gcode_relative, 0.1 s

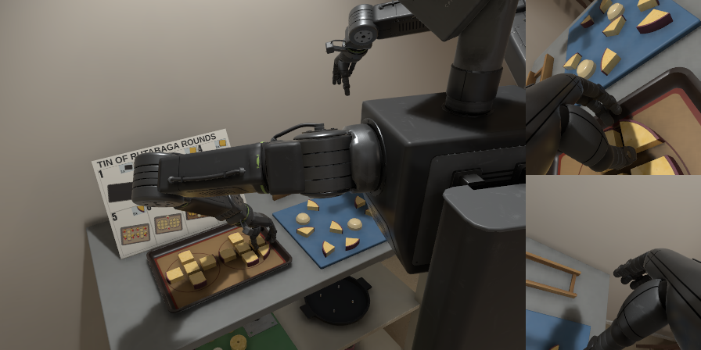R 568 22 430, 0 0 -100, 100 0 0, 81, tips 13 -10 103, 18 89 104, 3 90 105, -11 90 102, -24 88 86. L 415 284 41, 0 0 -100, -51 86 0, 35, tips 13 -15 105, 20 -66 106, 5 -60 104, -9 -36 47, -18 -35 43. Base. Camera -439 359 781, 85 -9 -51, -14 -99 -6

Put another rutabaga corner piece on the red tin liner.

T2 G91 G1 X-0.9 Y-10.9 Z8.3 A0.0 B0.0 C-1.0 S36.7
T2 M100 (thumb) -0.4 1.3 -0.1
T2 M100 (ring) -1.0 0.0 3.0
T2 M100 (little) 0.0 2.0 2.0
